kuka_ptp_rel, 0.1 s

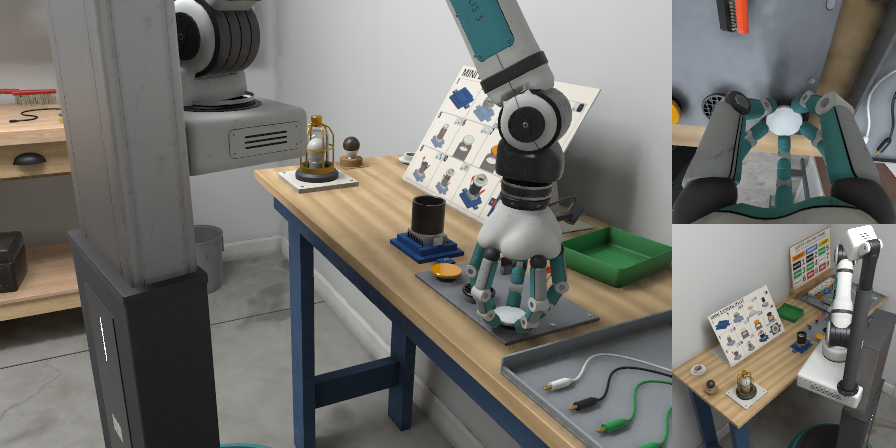R joints 69 39 110 0 31 81, 242 -462 27, 0 0 -100, -87 -50 0, 42, tips 0 -28 147, 27 -9 147, 17 24 147, -17 24 147, -28 -9 147. Torso joints 769. Base. Camera -349 -864 405, 56 75 -36, 80 -60 0

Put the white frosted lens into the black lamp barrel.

GRIP(26.9)
